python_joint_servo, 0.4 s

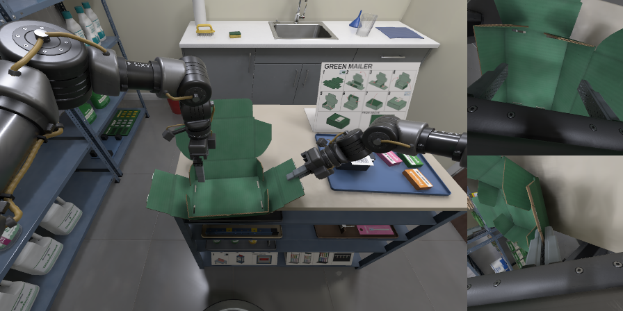R joints 82 47 -106 93 -35 28 -42, 526 -193 970, -5 73 -68, 5 -68 -73, 3. L joints 102 8 -116 83 -69 20 75, 544 96 1016, -11 0 -99, 99 0 -11, 110. Torso joints 827. Base. Head 0 48. Camera 129 0 1521, 67 0 -74, 0 -100 0
right.servo_j([1.432, 0.826, -1.851, 1.624, -0.617, 0.486, -0.739])
right.gripper.move(0.003)
left.servo_j([1.779, 0.138, -2.020, 1.454, -1.199, 0.357, 1.309])
left.gripper.move(0.110)
torso.move(0.827)
base.move(0.000, 0.000, 0.000)
head.move(-0.001, 0.839)

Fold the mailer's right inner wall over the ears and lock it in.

right.servo_j([1.426, 0.936, -1.848, 1.651, -0.619, 0.493, -0.757])
right.gripper.move(0.004)
